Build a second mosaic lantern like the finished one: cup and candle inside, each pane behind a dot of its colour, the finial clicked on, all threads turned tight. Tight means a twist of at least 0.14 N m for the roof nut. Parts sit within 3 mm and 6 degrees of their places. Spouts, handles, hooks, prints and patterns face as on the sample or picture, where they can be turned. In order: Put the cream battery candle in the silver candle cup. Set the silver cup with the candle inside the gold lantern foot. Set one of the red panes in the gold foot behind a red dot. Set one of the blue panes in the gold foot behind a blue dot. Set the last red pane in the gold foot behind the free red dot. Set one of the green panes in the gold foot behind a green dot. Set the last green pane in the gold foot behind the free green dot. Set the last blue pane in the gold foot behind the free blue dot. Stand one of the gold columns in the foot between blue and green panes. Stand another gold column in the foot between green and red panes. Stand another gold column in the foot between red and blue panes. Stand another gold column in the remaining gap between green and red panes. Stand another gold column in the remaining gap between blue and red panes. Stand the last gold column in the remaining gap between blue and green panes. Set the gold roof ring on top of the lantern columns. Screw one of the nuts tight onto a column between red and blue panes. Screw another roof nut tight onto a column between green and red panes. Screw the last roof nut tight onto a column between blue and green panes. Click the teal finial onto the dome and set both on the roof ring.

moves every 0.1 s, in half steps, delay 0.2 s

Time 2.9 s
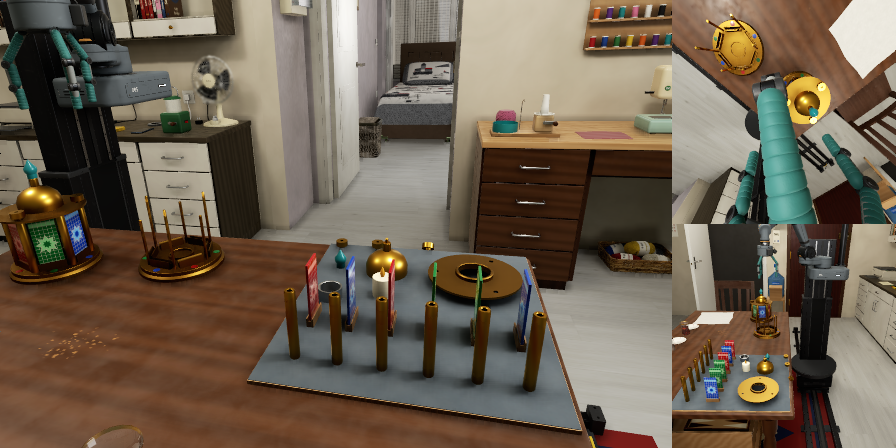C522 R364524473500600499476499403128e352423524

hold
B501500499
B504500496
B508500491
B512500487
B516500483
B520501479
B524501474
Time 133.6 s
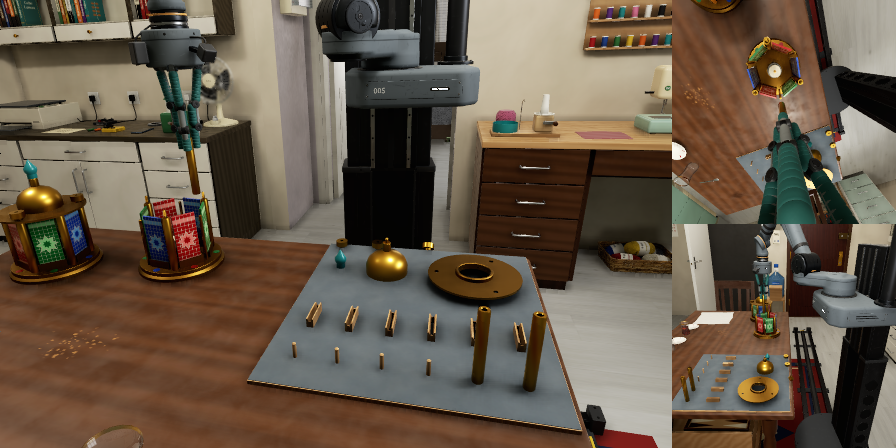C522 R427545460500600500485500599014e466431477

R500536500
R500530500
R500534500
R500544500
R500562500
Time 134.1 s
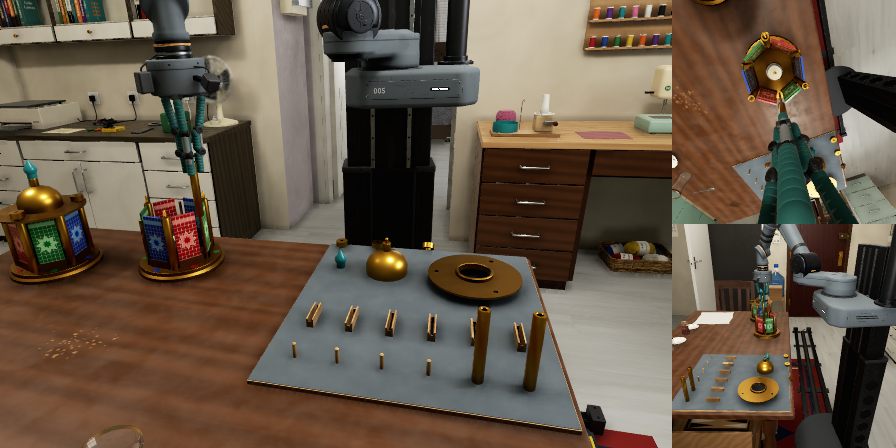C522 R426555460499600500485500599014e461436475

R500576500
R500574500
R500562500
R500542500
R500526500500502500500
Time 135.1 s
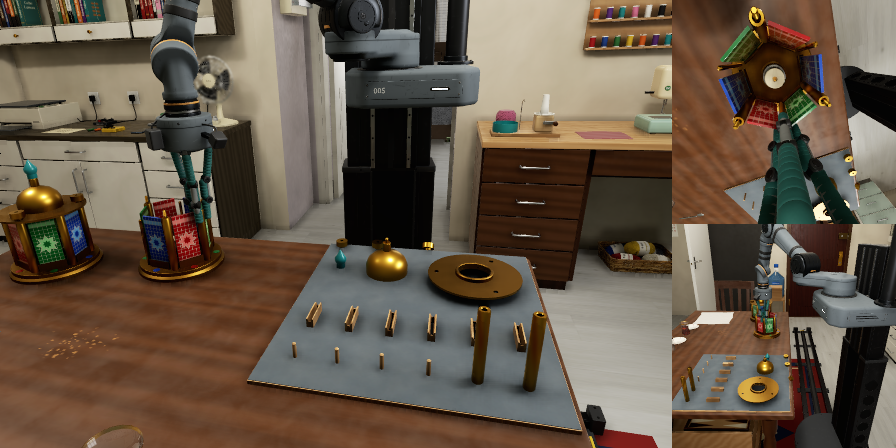C522 R427578460500600500486500599014e450451470

hold
hold
hold
hold
R500478500
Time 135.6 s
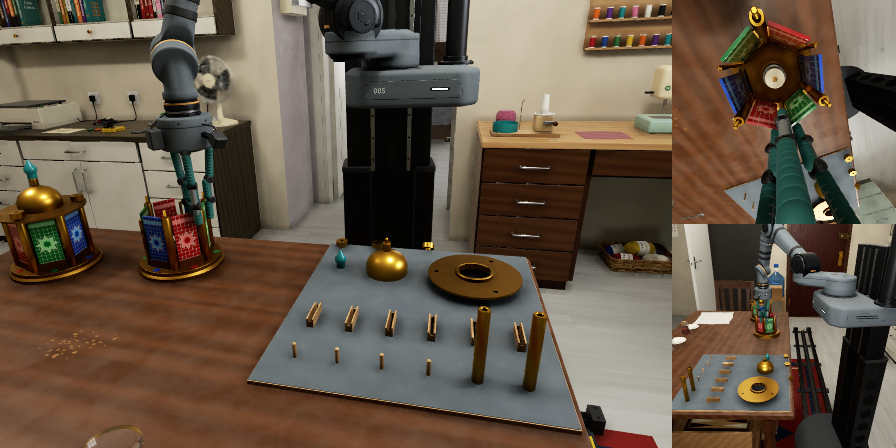C522 R427578460500600500486500599026e450451470

R501454498
R508436495500498500500
R516428489500496500500
R532428475500492500500
R547432461501488498500
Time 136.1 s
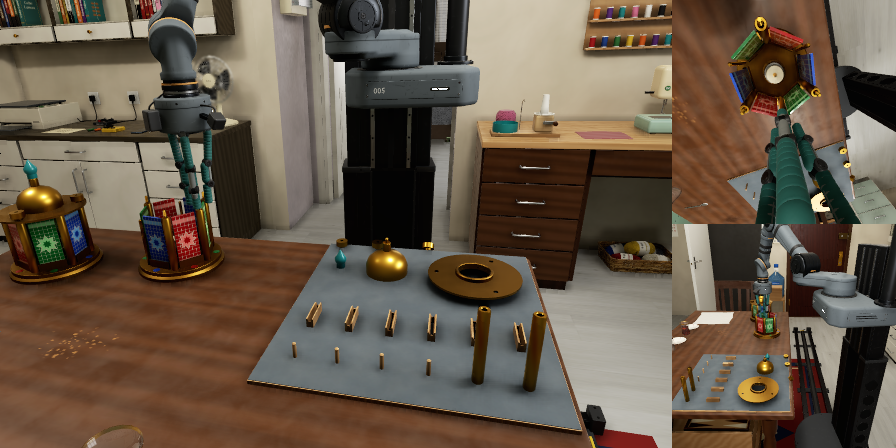C522 R428566459499600500485500599026e457441471

R564444448501486498500
R575456442500484500500e565466478
R581470437501482498500
R581478437501482498500
R583486433501482498500
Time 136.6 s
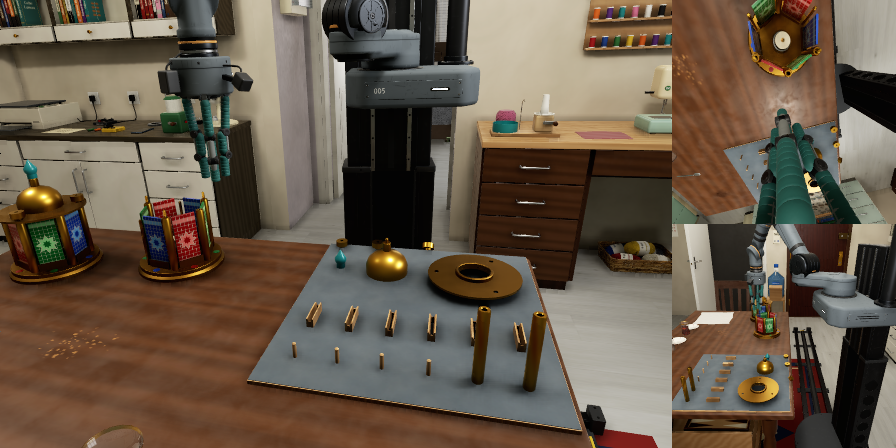C522 R445552445499600500472500596026e475431467

R584490434500482500508
R583494433498480499500
R583498433498480499500
R582504435500482500500
R583506433500482500500
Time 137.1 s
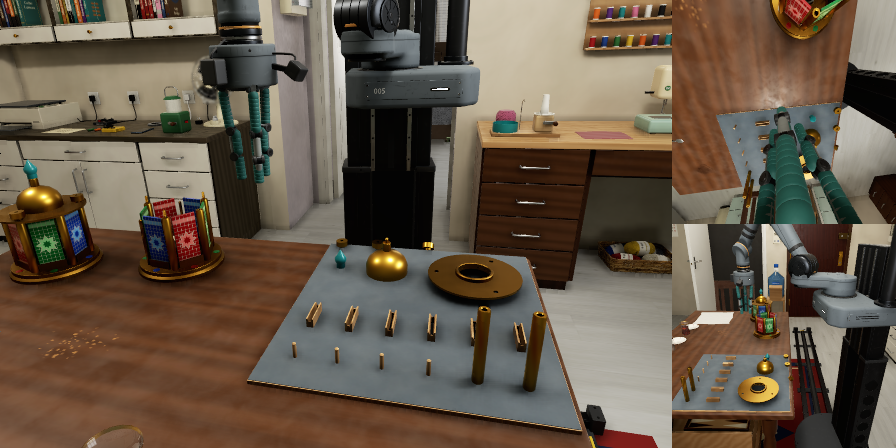C522 R467549427499600500455500589034e491429456

R584508434499482497500
R582510435499482497500
R582514435498482499500
R582514435498482499500
R582516435498480499500
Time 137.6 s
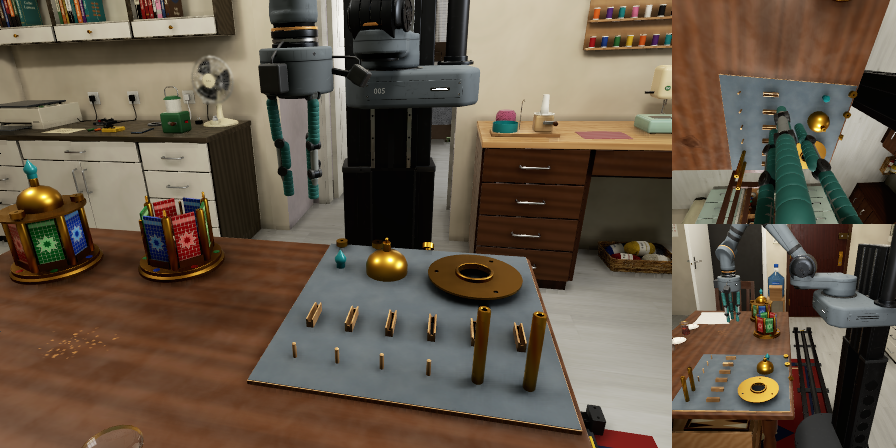C522 R489552409500600500441500581034e505433445

R582518435500480500500
R582522435499482502500
R582524435497482501500
R580526434498482499500
R579528436498482499500
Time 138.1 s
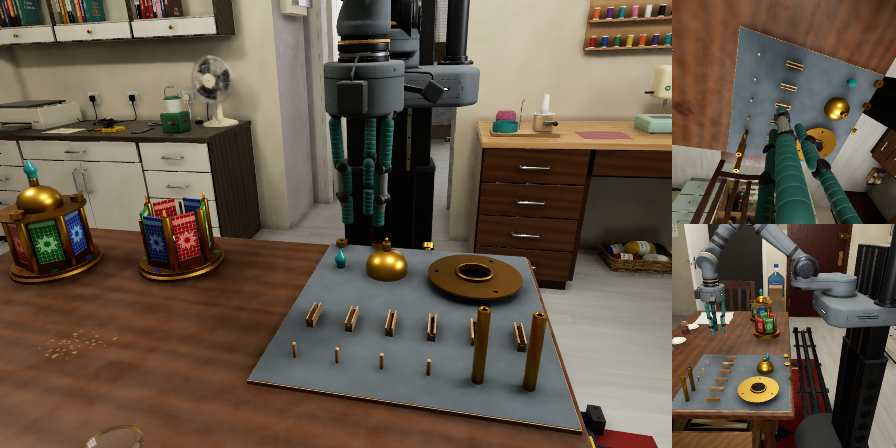C522 R511557391499600500428499569034e519441432

R578532437498482499500
R578534437498482499500
R578538437498482499500
R573540441497484498500
R560536452497488498500
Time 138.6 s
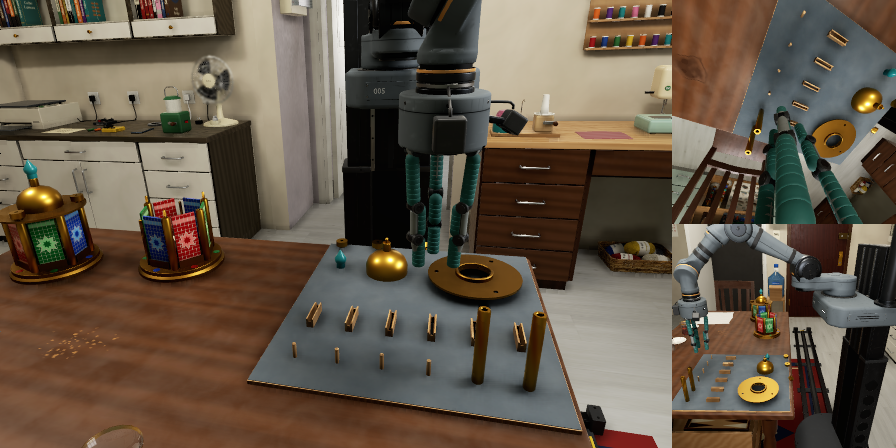C522 R532566374499600501417499556034e532457421

R540526466497490501500
R520514482
hold
hold
hold
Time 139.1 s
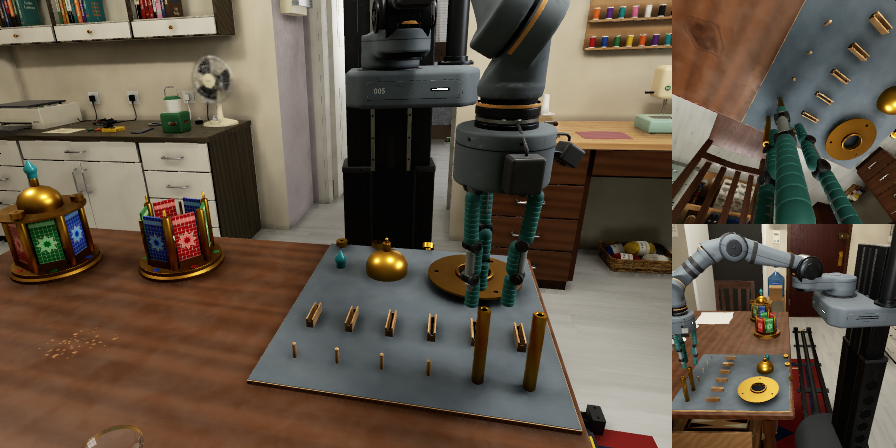C522 R542572366499600500413499550034e539468417

hold
hold
R499500497
hold
R499500497
hold
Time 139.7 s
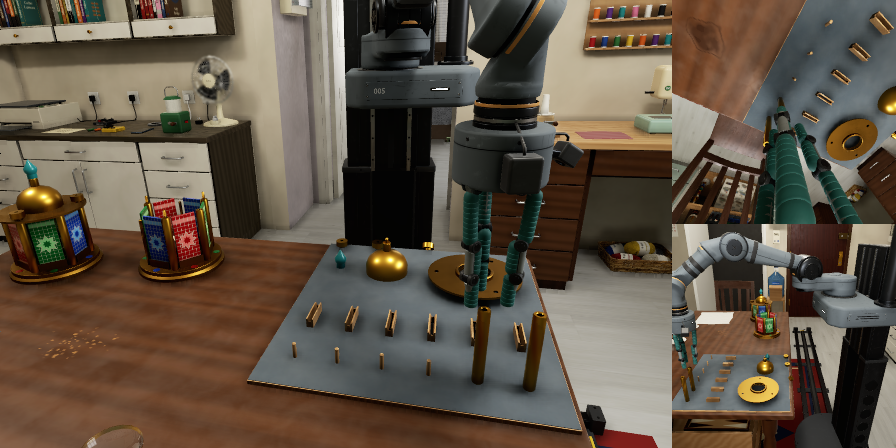C522 R542572366499600499413500550034e539468417

hold
hold
R499522502
R499540502500500500466
R500546500
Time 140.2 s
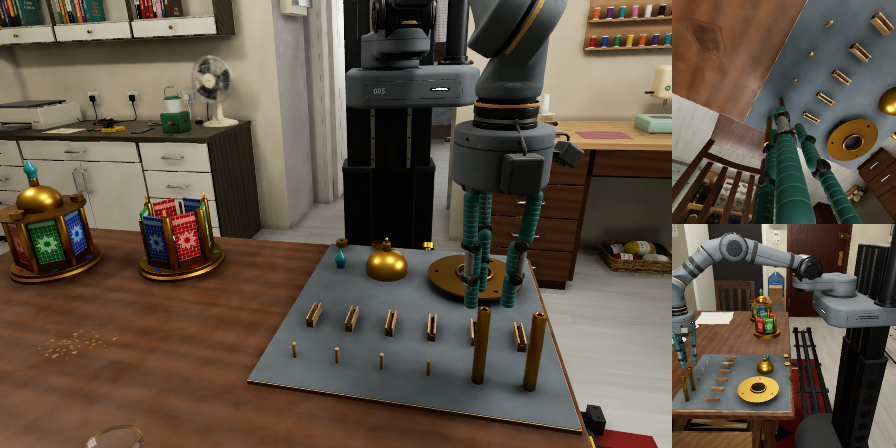C522 R542573366499600499413500550034e539469417

R501538498
R501520498
hold
R500500500
hold
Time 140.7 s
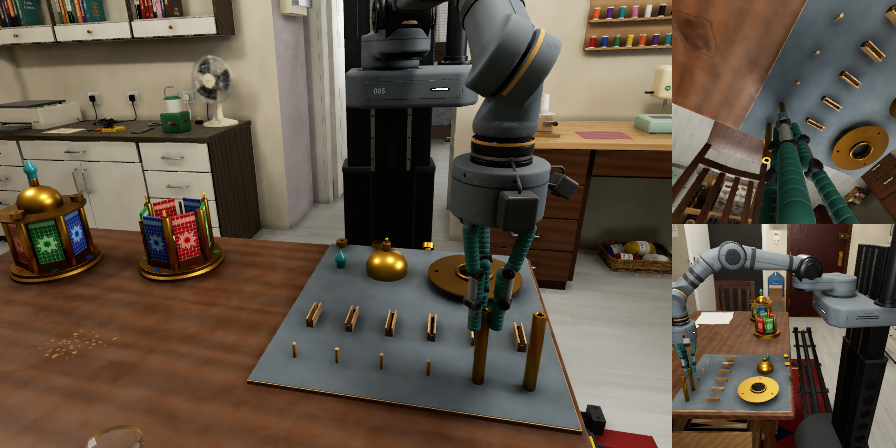C522 R542581366499600499413500550015e539475416

hold
hold
R500476500
R499452502
R494432506
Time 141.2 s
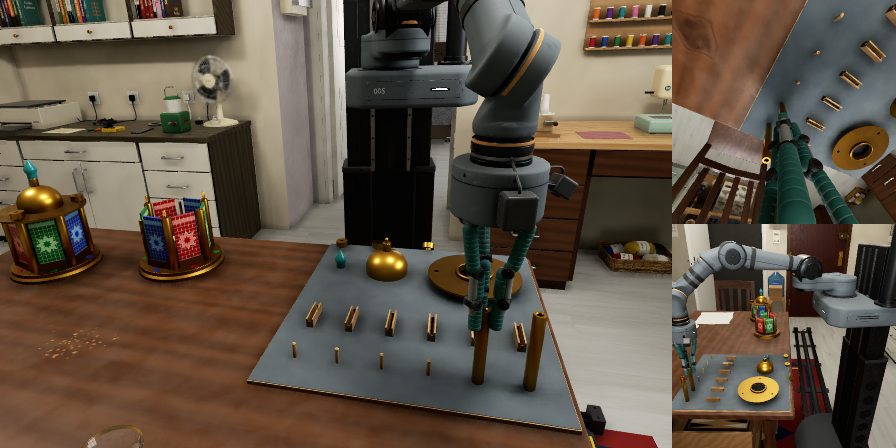C522 R542580366499600499413500550014e539474416

R488422512501502498500
R474420524501506498500
R459424536503510499500
R445430548502512501500
R434436558502512501500
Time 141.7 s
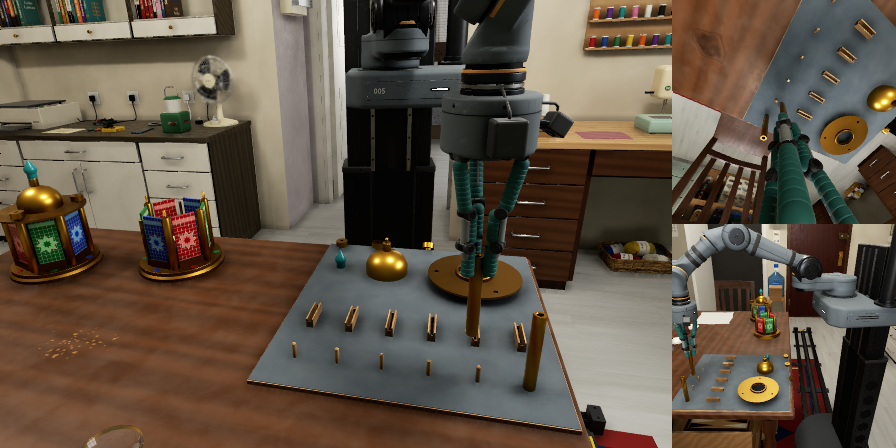C522 R537560370500600499415501553014e535456422

R426446565502514501500
R422454567503516499500
R421462569503516499500
R418468569503516499500
R417474571502516501500
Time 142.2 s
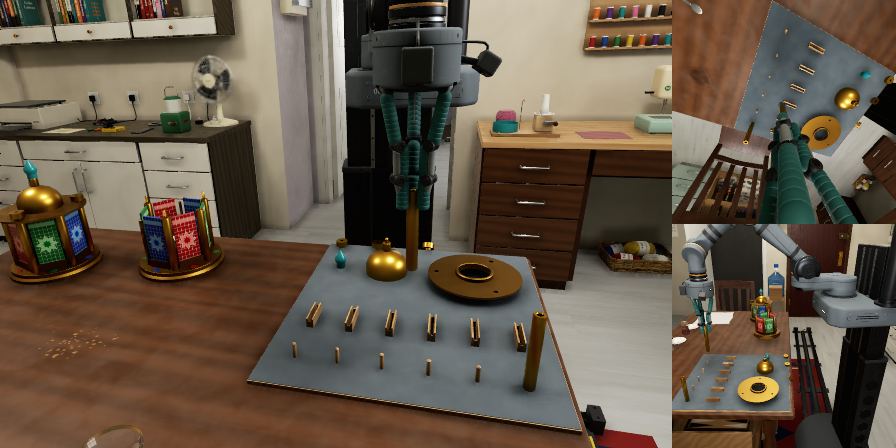C522 R518546387500600498423501564014e523437436

R416476573502516501500
R419480572503516499500
R417482571503516499500
R416486573503516499500
R417488571502516501500
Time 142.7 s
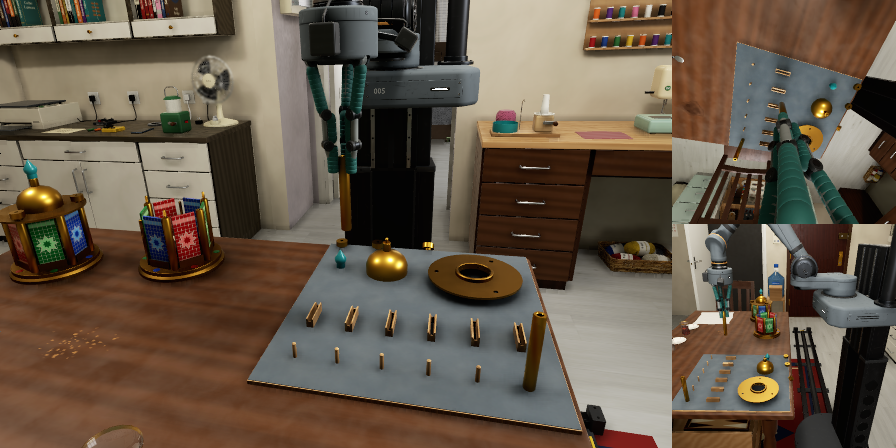C522 R495539407500600498433501574014e510427451

R417488571502516501500
R417490571502516501500
R417492571502516501500
R417494571502516501500
R417496571503516499500
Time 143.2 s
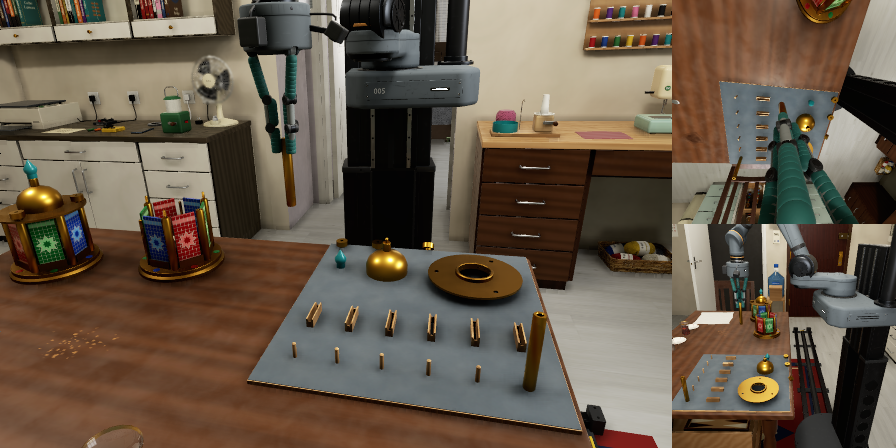C522 R473536427500600499445501583014e499423464

R416498573502516501500
R414498572502518501500
R417500571500518500500
R417502571500516500500
R415502570502514501500
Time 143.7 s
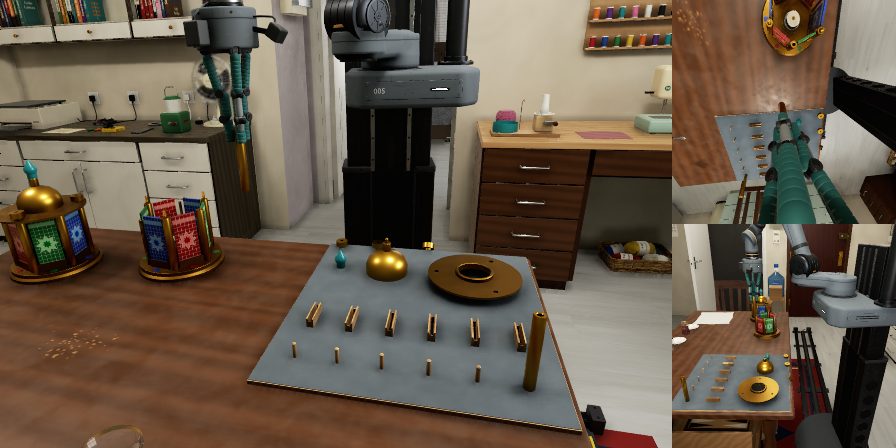C522 R450536447500600499459501591014e486423474

R414502572502516501500
R417506571501516503500
R417508571499516502500
R417510571500516500500
R415512570502516501500
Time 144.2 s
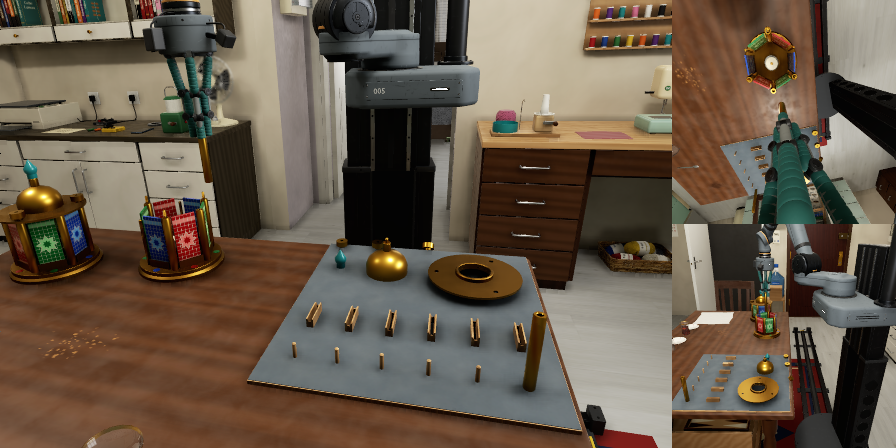C522 R428537466500600500473500596014e470426484

R420516566501516503500
R436516555501514503500
R453514542499510502500
R476508520
hold
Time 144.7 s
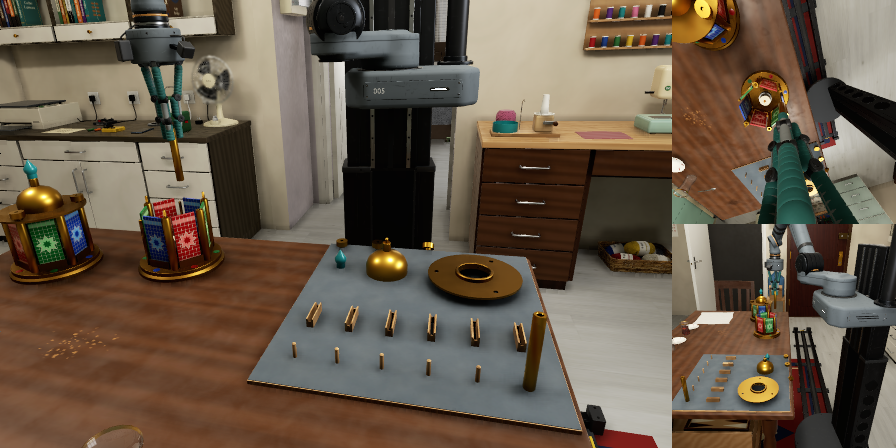C522 R410541483500600500485500599014e456431493

hold
hold
R500500500
hold
hold
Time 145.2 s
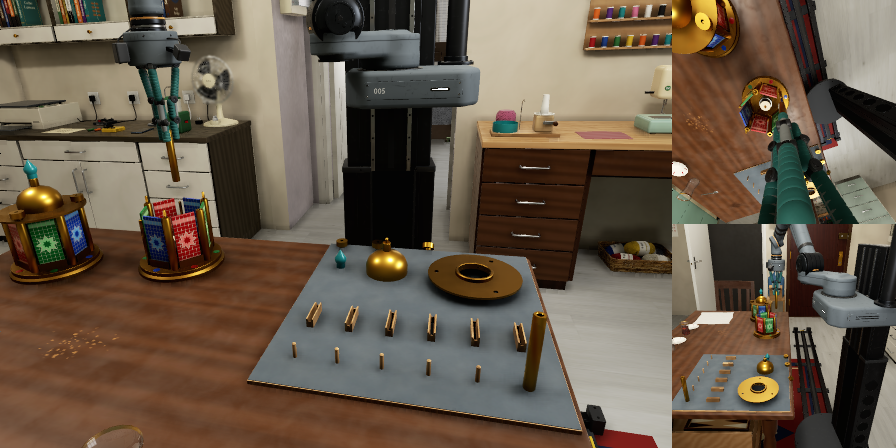C522 R409541484499600500486500599014e455432493

R500500500
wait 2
R499522502502500501500
R500544500
R500550500
R500544500
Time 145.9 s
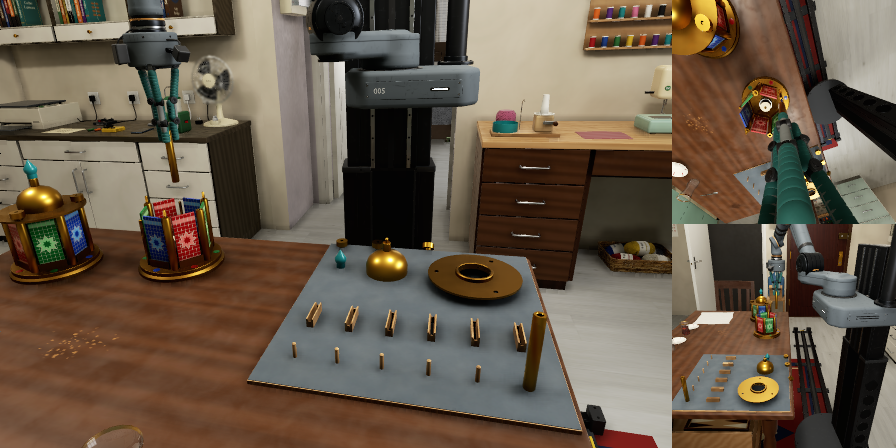C522 R408545484499600500486499599014e453434492

R500536500
R500530500
R500534500
R500542500
R500562500
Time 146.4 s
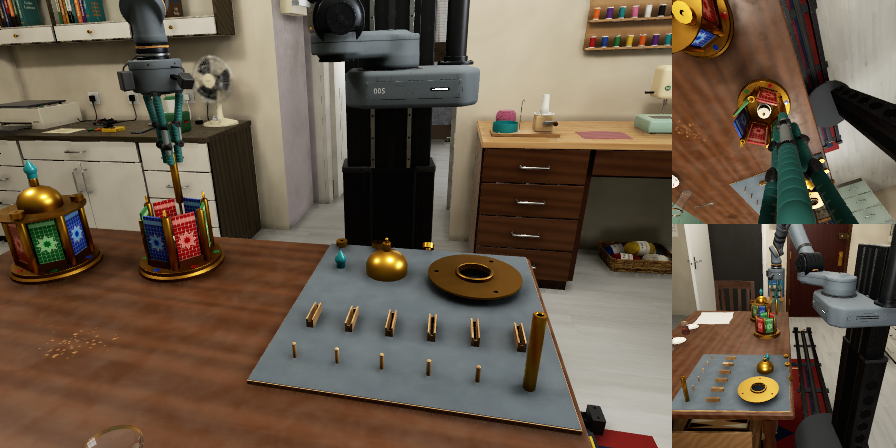C522 R408556484499600500486499599014e448439491

R500578500
R500574500
R500560500
R500542500
R500528500
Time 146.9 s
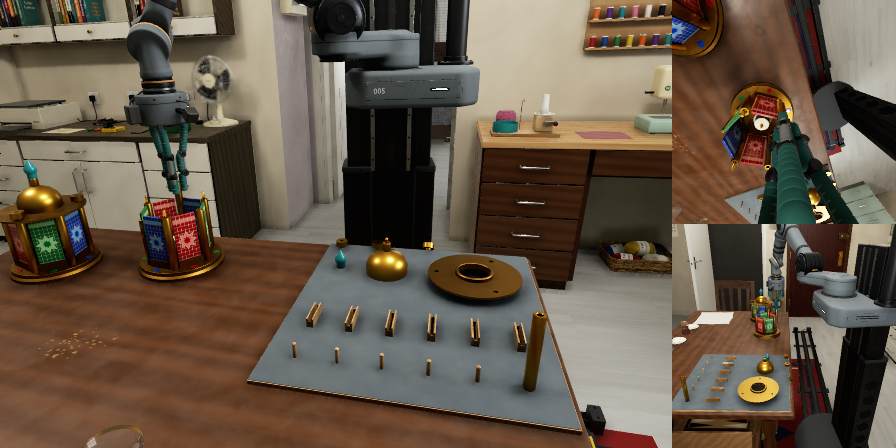C522 R408573484500600501486499599014e440450489

R500512500
hold
hold
R500500500500500500512
hold
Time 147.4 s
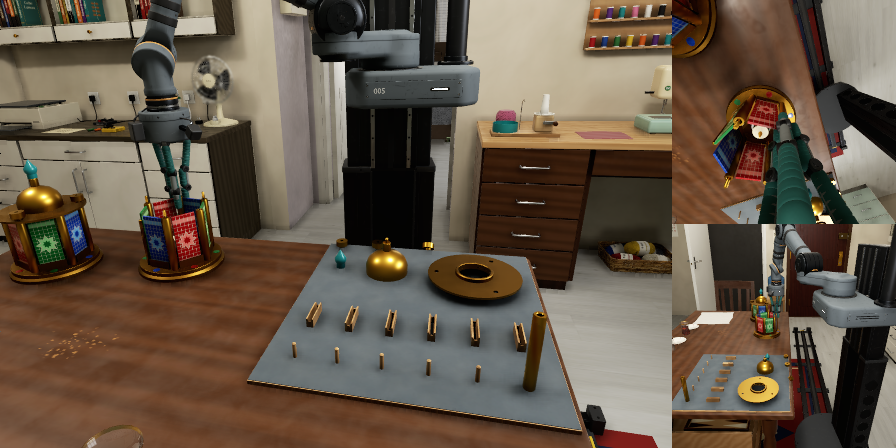C522 R408578484499600500486500599014e438453489

hold
hold
hold
hold
R500478500
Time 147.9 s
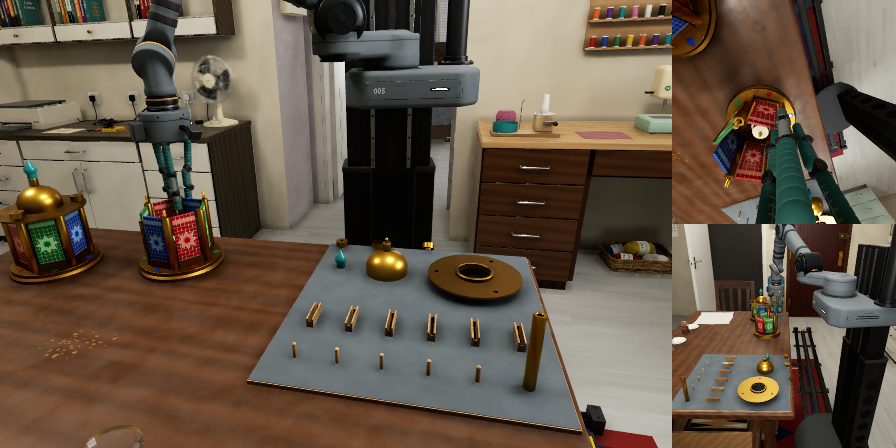C522 R409578484499600500486500599026e438453489

R500452500
R508434495500498500500
R516430489
R529432475501494498500
R545436464501492498500
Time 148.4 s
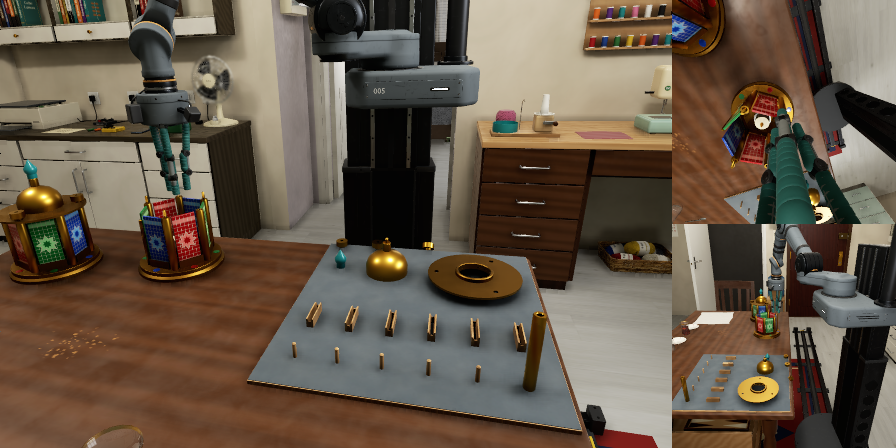C522 R410566483498600500485500599026e445444489

R562444451501488498500
R575452442501486498500
R582464435501486498500
R584474432499484497500
R587482431499484497500
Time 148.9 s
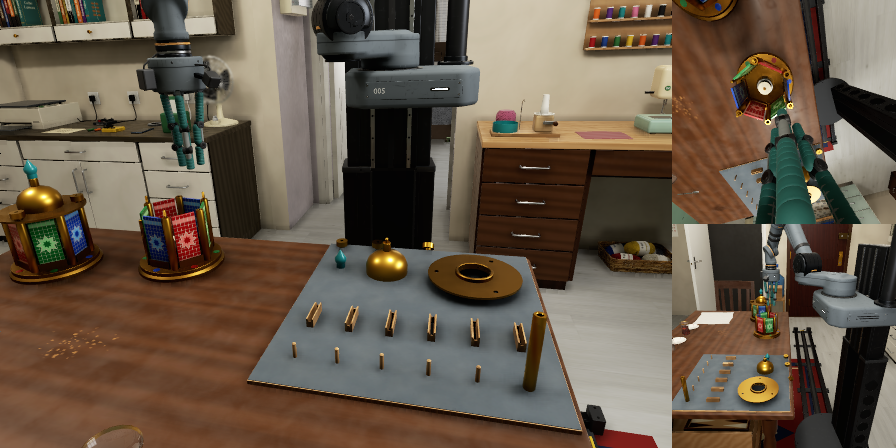C522 R426551469499600500474499597026e463431481

R585488433500484500500
R588492432500484500500
R588496432501484498500
R587500431499484497500
R587502431499484497508
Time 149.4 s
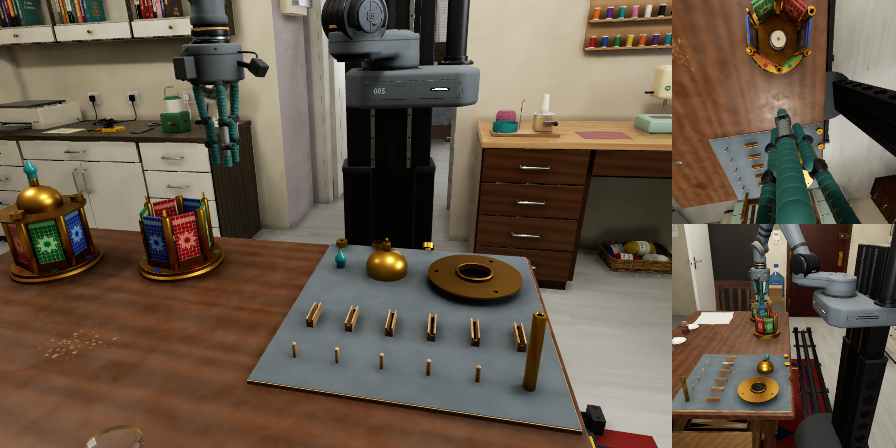C522 R450548450499600500460499592026e480427470

R587504431498484499500
R587506431500484500500
R588508432500484500500
R587508431498484499500
R587510431498484499500
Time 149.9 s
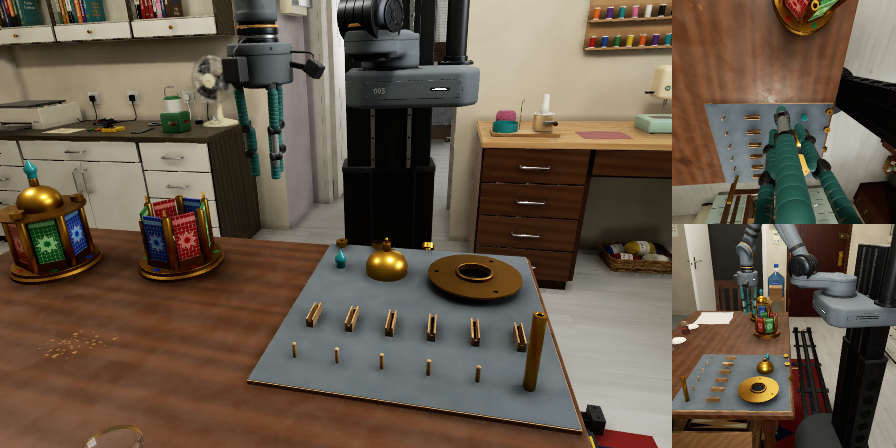C522 R473549431499600500447499584034e495427458

R587512431498484499500
R585514433500484500500
R587514431500484500500
R585516430498484499500
R585518430498484499500
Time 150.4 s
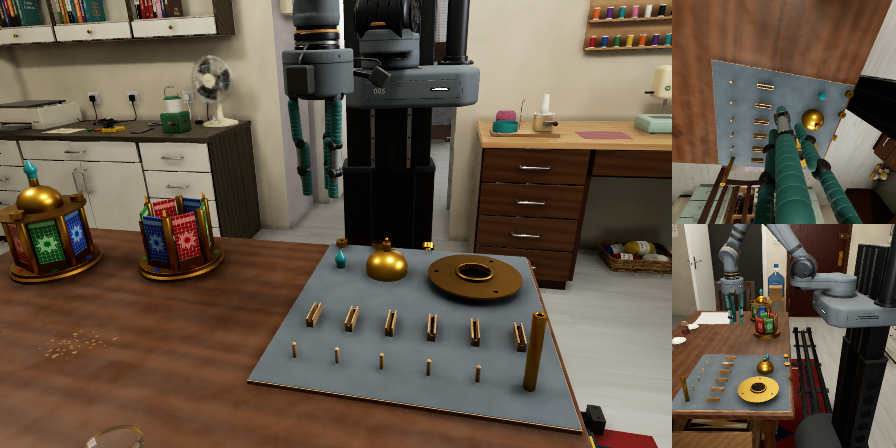C522 R496553412499600500435499576034e510432445

R585518433498484499500
R585520433498484499500
R584522432498484499500
R585522430498484499500
R587522431498484499500
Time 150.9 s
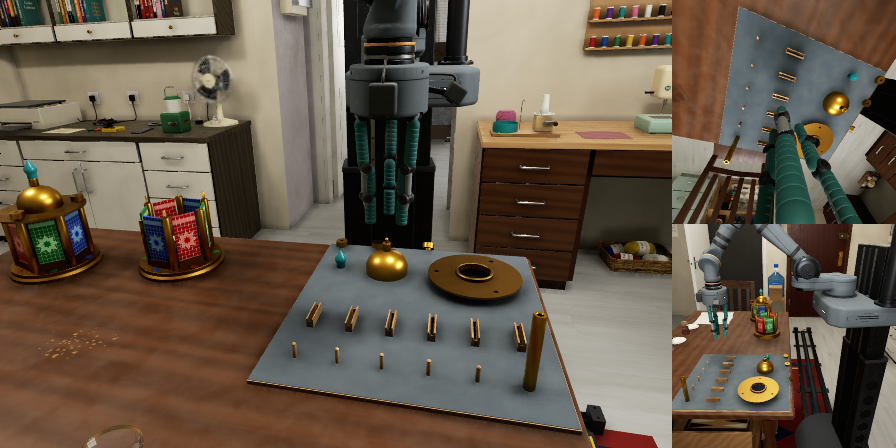C522 R519558393499600500424499565034e525441433

R585524433498484499500
R583528433498484499500
R584530432497484498500
R581532432497484498500
R580532434498486499500
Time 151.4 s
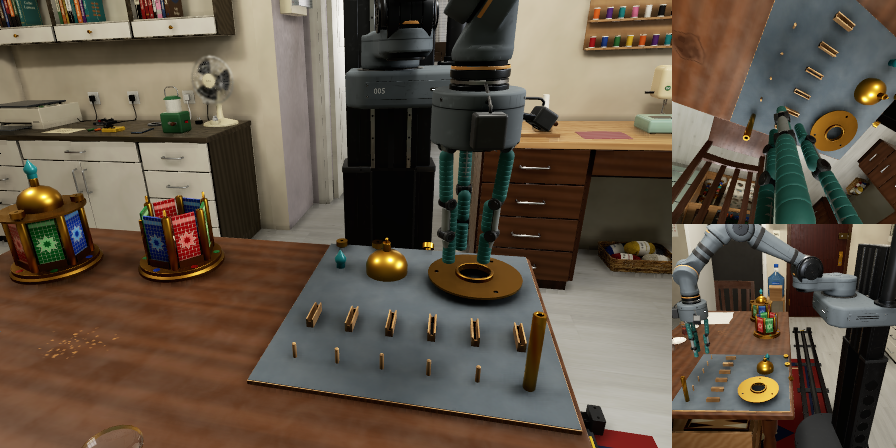C522 R542565375499600500415499553034e539457422

R565530446497488501500
R547526461496490500500
R522514479
hold
hold
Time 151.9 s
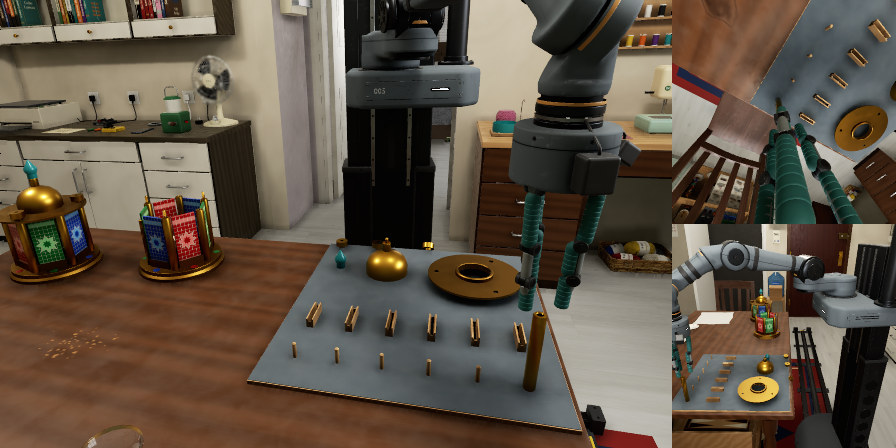C522 R558572363499600500410499544034e549476417

R499500497
R501500498500500500500
hold
hold
R498520499
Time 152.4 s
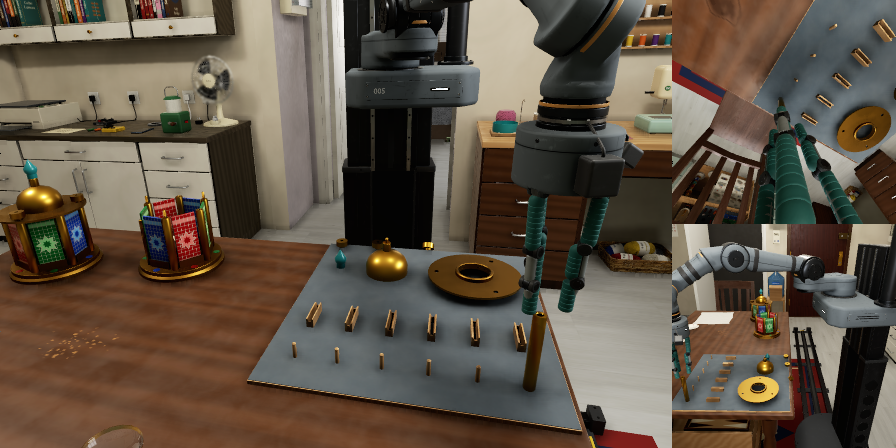C522 R557572362499600499410500544034e549476417

R498540499500500500466
R500546500
R501538498
R500522500
hold
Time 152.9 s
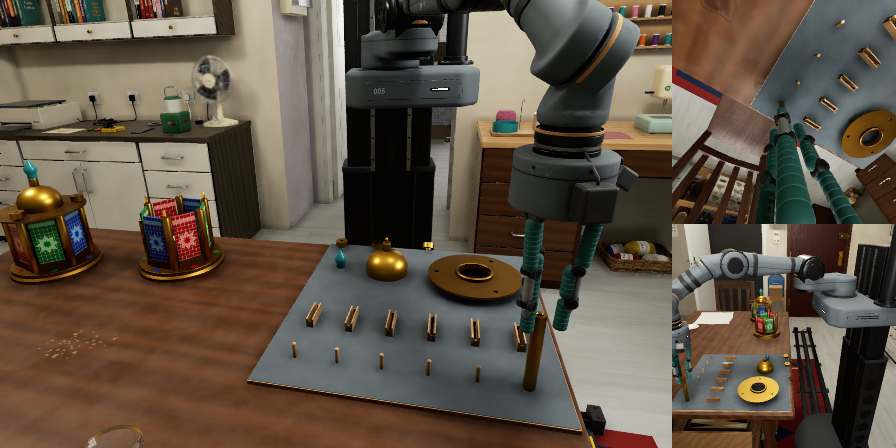C522 R557581362499600499410500544023e549482416

hold
hold
hold
hold
hold
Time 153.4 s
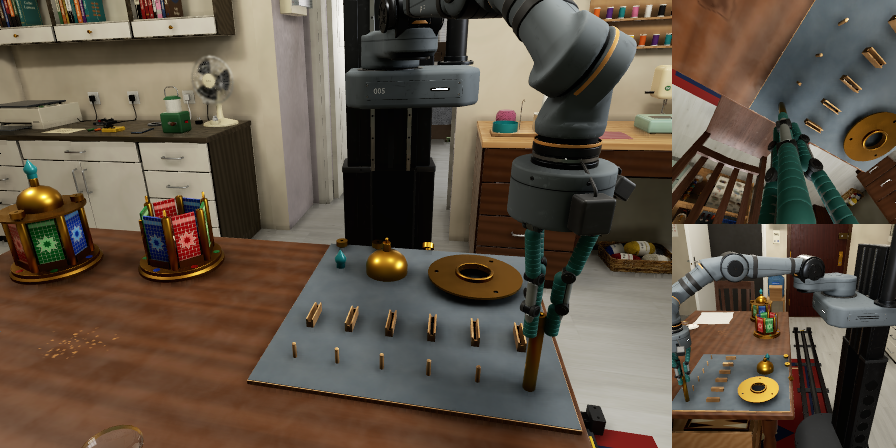C522 R557581362499600499410500544014e549483416

R502498501
hold
hold
R500500500
hold
R500496500
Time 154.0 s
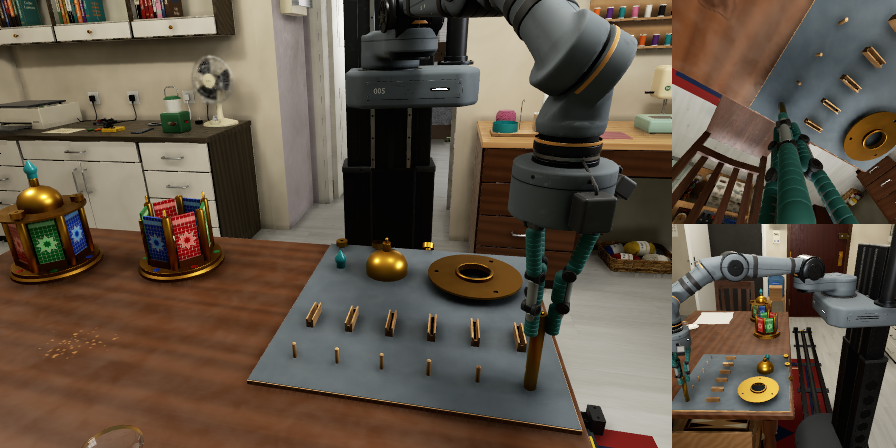C522 R557581362499600499410500544014e549483416

R500478500
R500456500
R495436504
R486426508501502498500
R471422517503506499500
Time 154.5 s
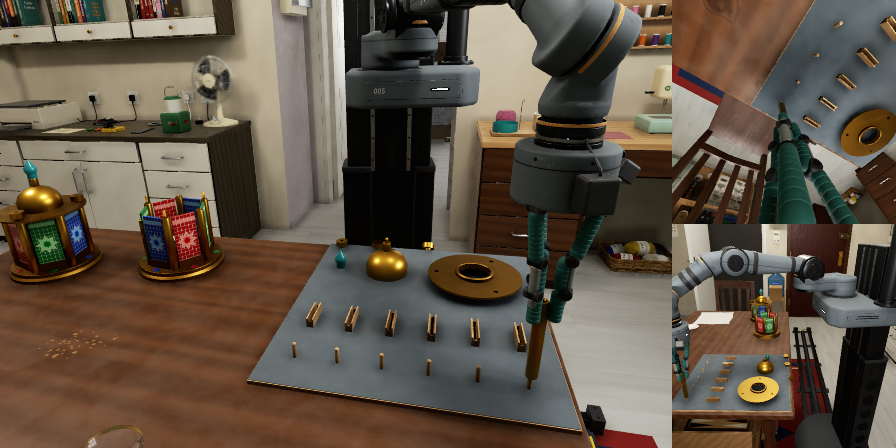C522 R557573362499600499410500544014e549475417

R453424527502508501500
R438430537502510501500
R428438545502512501500
R420448547503516499500
R413456550503516499500
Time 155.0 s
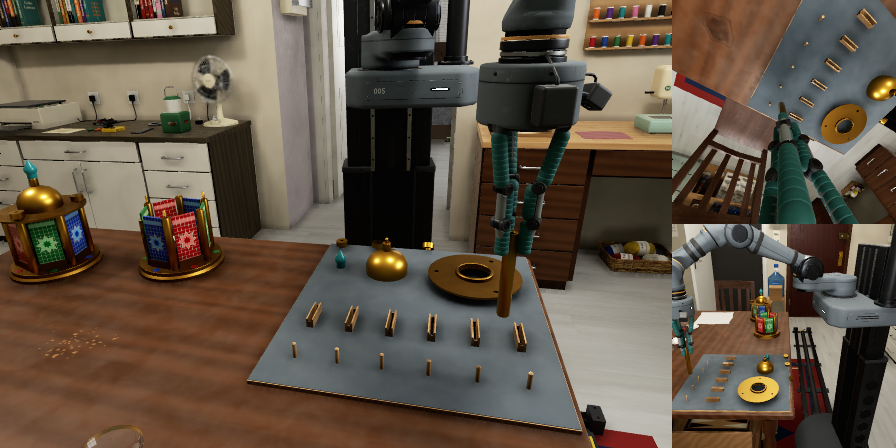C522 R544553370500600498414500551014e540453424

R408462552502516501500
R408466552502516501500
R409472553503516499500
R408476552503516499500
R408480552502516501500
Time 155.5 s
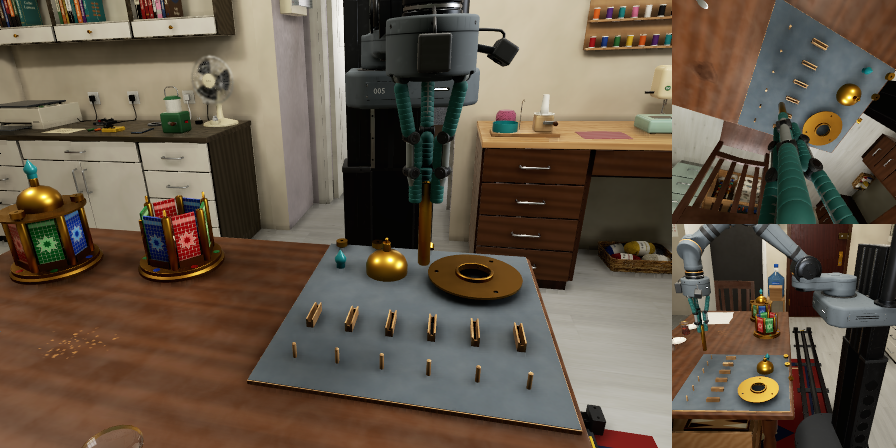C522 R520543384500600499423501563014e525438435

R407482553502516501500
R407484553502516501500
R406486555502516501500
R407488553502516501500
R407488553502516501500
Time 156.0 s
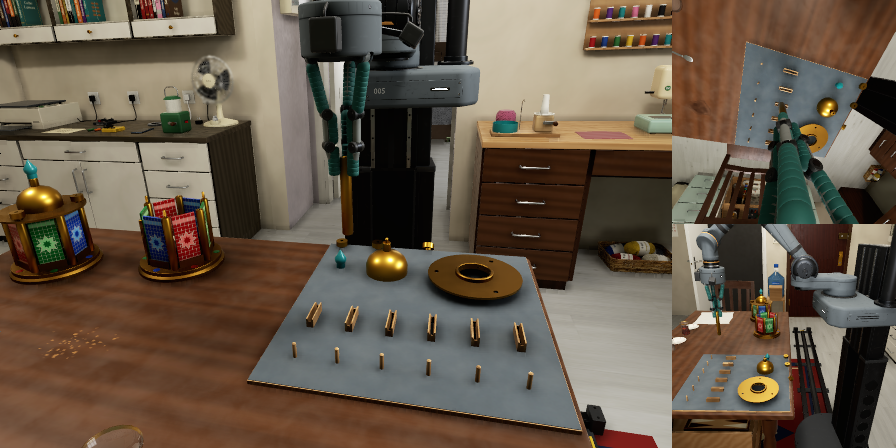C522 R495538399500600499433500574014e511431446

R407490553500516500500
R407494553500516500500
R407496553502516501500
R405496552502516501500
R405496552500516500500
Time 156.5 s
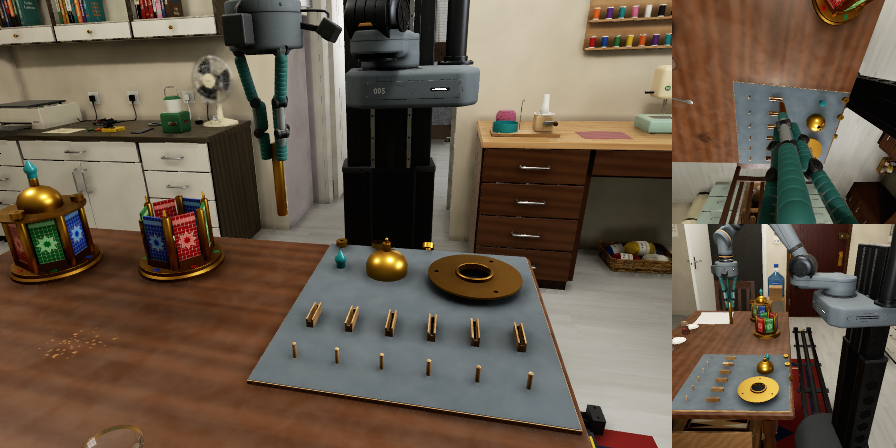C522 R470536414500600500445500583014e497428455

R406496555500518500500
R406498555502518501500
R405500552502516501500
R406502551499516502500
R407504553499516502500
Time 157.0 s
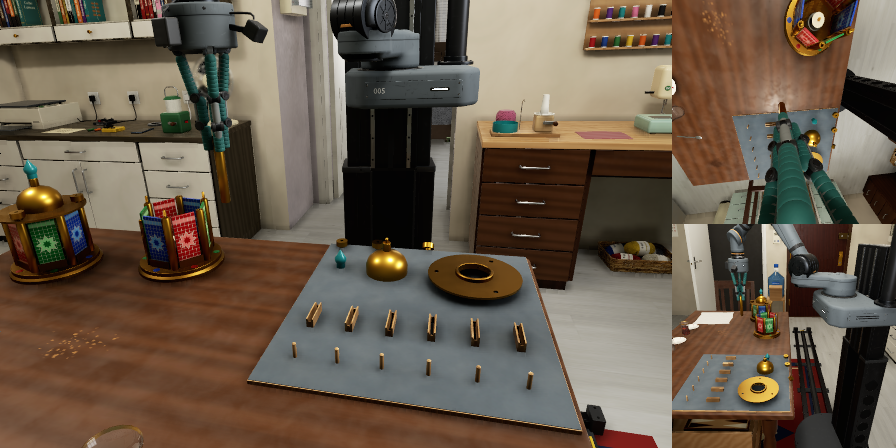C522 R445536429500600500459500591014e482430462

R406504555499516502500
R404506554502516501500
R405508552502516501500
R408510552499516502500
R408512552499516502500
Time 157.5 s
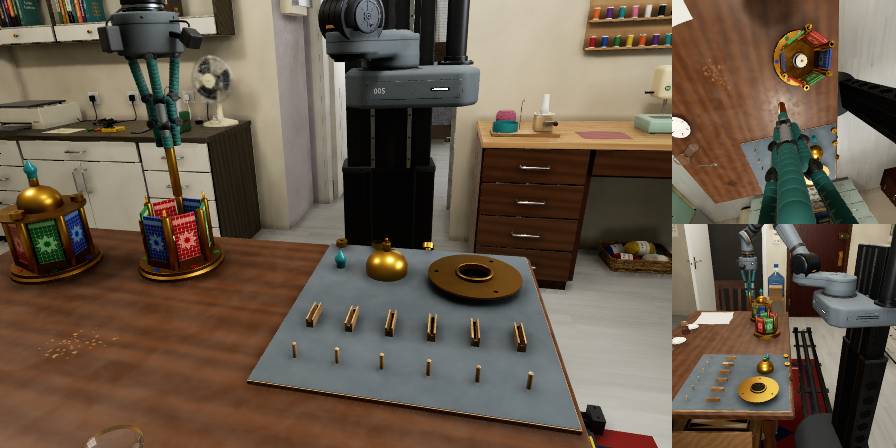C522 R419537444500600501473499596014e464435470

R411514551499516502500
R426516541499512502500
R446516531499508502500
R473508514501504503500
R493502503
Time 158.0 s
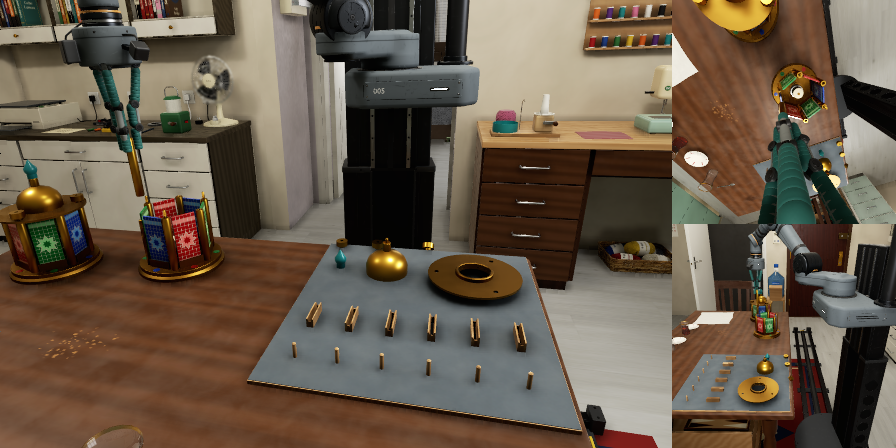C522 R398541456500600500485500599014e449444477

hold
hold
R500522500
R500544500
R500550500
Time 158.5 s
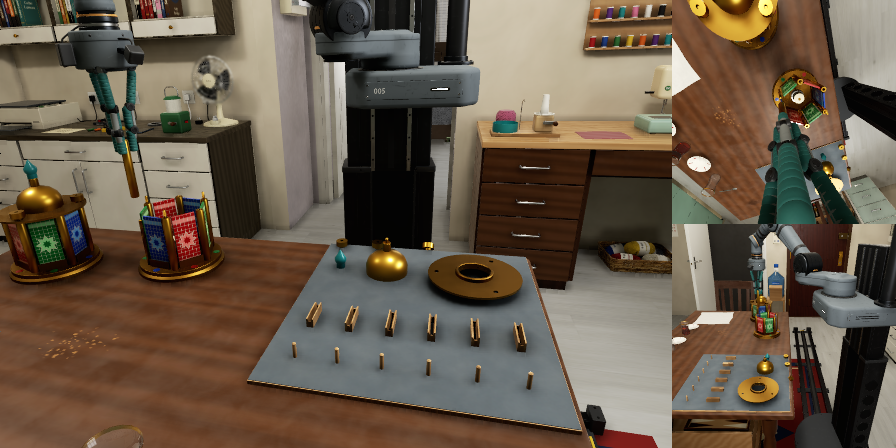C522 R397543456499600500485499599014e449445476

R498544499
R500536500
R502532501
R500532500
R500542500
